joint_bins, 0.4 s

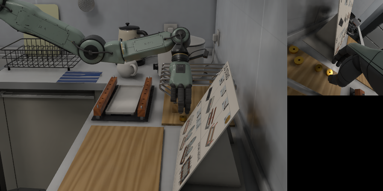R joints -6 55 48 -38 -104 86, 790 -52 69, 0 0 -100, 0 -100 0, 40, tips 19 26 148, 31 85 150, 8 85 150, -13 49 80. Torso joints 549. Base. Camera 794 -1322 583, -11 93 -35, 99 12 -1

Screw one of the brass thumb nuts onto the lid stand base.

128 124 120 130 137 135 89 128 128 128 128 128 128 128 128 128 128 128 128 128 128 128 128
